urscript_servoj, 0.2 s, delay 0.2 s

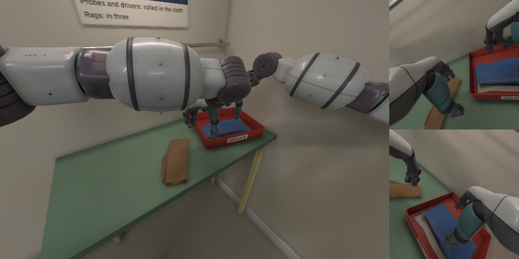R joints 123 65 -76 97 92 -61 0, 816 -350 134, 2 5 -100, 85 52 4, 59, tips 21 4 153, 22 113 155, 8 54 93. L joints 140 6 -95 100 65 -100 120, 714 -195 133, 8 -7 -99, -89 -45 -4, 89, tips 21 -3 153, 30 -113 155, 6 -113 155. Torso joints 268. Base. Head -17 33. Camera 267 -26 437, 80 -25 -54, -29 -96 0
servoj([2.1496, 1.1398, -1.3299, 1.6850, 1.5977, -1.0699, 0.0023]) # right
rq_move(128) # right
set_thumb([0.021, 0.004, 0.153]) # right
set_index([0.022, 0.113, 0.155]) # right
set_middle([0.008, 0.054, 0.093]) # right
servoj([2.4422, 0.1104, -1.6554, 1.7524, 1.1403, -1.7414, 2.0961]) # left
rq_move(64) # left
set_thumb([0.021, -0.003, 0.153]) # left
set_index([0.030, -0.113, 0.155]) # left
set_middle([0.006, -0.113, 0.155]) # left
set_torso([0.268])
set_base([0.000, 0.000, 0.0000])
set_head([-0.2970, 0.5757])

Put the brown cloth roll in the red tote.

servoj([2.1574, 1.0438, -1.3386, 1.6411, 1.7054, -1.0954, -0.1915]) # right
set_thumb([0.021, 0.003, 0.153]) # right
set_index([0.022, 0.112, 0.155]) # right
servoj([2.5129, 0.1206, -1.7185, 1.8080, 1.3005, -1.8185, 2.3135]) # left
rq_move(63) # left
